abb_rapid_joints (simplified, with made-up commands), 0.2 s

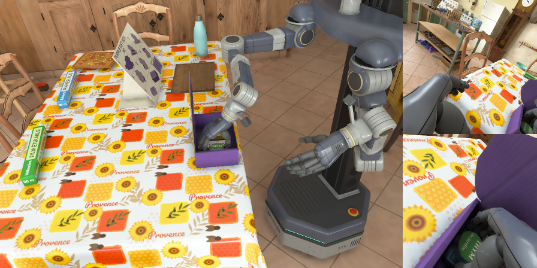R joints -4 88 -96 68 53 -78 84, 569 86 801, 0 0 -100, 100 -9 0, 63, tips 15 8 124, 21 86 125, 4 86 125, -13 86 122, -28 89 109. L joints 90 19 -34 132 63 -90 46, 394 322 929, 57 -65 -50, -75 -66 0, 96, tips 15 12 123, 21 -106 124, 4 -106 125, -12 -107 122, -28 -105 102. Torso joints 428. Base. Camera 826 941 1593, -18 -76 -62, -95 30 -8
T_ROB_R: MoveAbsJ [-3.8,88.0,-95.5,68.3,53.1,-77.8,83.6], v10, fine, tool0;
T_ROB_R: g_MoveTo 63.0;
T_ROB_R: Set_thumb [14.5,7.7,124.1];
T_ROB_R: Set_index [21.1,85.7,125.3];
T_ROB_R: Set_middle [4.3,85.8,125.2];
T_ROB_R: Set_ring [-12.8,86.4,122.0];
T_ROB_R: Set_little [-27.6,89.3,109.0];
T_ROB_L: MoveAbsJ [90.3,19.0,-33.6,132.4,63.2,-90.4,46.3], v10, fine, tool0;
T_ROB_L: g_MoveTo 96.0;
T_ROB_L: Set_thumb [15.0,12.3,122.8];
T_ROB_L: Set_index [20.6,-105.6,124.2];
T_ROB_L: Set_middle [3.8,-106.1,125.4];
T_ROB_L: Set_ring [-12.3,-107.1,121.7];
T_ROB_L: Set_little [-28.4,-104.7,102.0];
Set_torso [428.4];
Set_base [0.0,0.0,0.0];

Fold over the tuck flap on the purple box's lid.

T_ROB_R: MoveAbsJ [-3.5,89.4,-94.1,69.0,54.0,-79.4,82.6], v100, fine, tool0;
T_ROB_R: g_MoveTo 63.5;
T_ROB_R: Set_thumb [14.6,7.8,124.1];
T_ROB_R: Set_index [21.1,86.0,125.2];
T_ROB_R: Set_middle [4.4,86.0,125.2];
T_ROB_R: Set_ring [-12.6,85.8,122.0];
T_ROB_R: Set_little [-27.6,88.5,109.0];
T_ROB_L: Set_thumb [15.1,12.1,122.6];
T_ROB_L: Set_index [20.7,-105.5,124.3];
T_ROB_L: Set_middle [3.9,-106.1,125.5];
T_ROB_L: Set_ring [-12.4,-106.3,121.7];
T_ROB_L: Set_little [-28.2,-104.1,102.0];
Set_base [0.0,0.2,0.0];
